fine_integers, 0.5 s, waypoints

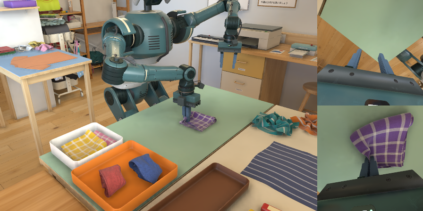R 405 -148 15, 5 1 -100, 100 6 5, 3. L 376 215 169, -1 0 -100, -87 -49 1, 49. Base. Camera 1028 -982 565, -62 66 -42, 73 69 -1
40451,-14831,1548,21282,22626,625,328,37628,21479,16935,27049,-15803,-109,4944,0,0,0

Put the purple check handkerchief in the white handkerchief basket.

40690,-14905,2927,21412,22589,497,0,37686,21440,16911,26964,-15942,-21,4944,66,-3,0
